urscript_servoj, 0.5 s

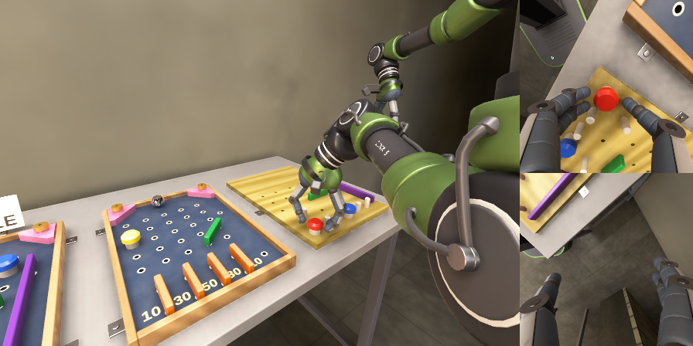R joints -14 73 3 10 -115 15, 684 -52 185, 0 0 -100, 100 0 0, 126, tips 0 -75 146, 12 74 147, -12 74 147. L joints -7 -23 122 -37 -84 -112, 346 258 33, 0 0 -100, 46 89 0, 45, tips 0 32 146, 12 -30 147, -12 -30 147. Torso joints 723. Base. Camera -129 412 336, 93 -5 -36, -5 -100 0
servoj([-0.2452, 1.2810, 0.0484, 0.1720, -2.0075, 0.2635]) # right
rq_move(0) # right
set_thumb([0.000, -0.075, 0.146]) # right
set_index([0.012, 0.074, 0.147]) # right
set_middle([-0.012, 0.074, 0.147]) # right
servoj([-0.1154, -0.4004, 2.1315, -0.6521, -1.4671, -1.9511]) # left
rq_move(165) # left
set_thumb([0.000, 0.032, 0.146]) # left
set_index([0.012, -0.030, 0.147]) # left
set_middle([-0.012, -0.030, 0.147]) # left
set_torso([0.723])
set_base([0.000, 0.000, 0.0000])

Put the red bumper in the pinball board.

servoj([-0.1060, -0.4058, 2.1177, -0.6448, -1.4382, -1.9493]) # left
rq_move(164) # left
set_thumb([0.000, 0.031, 0.146]) # left
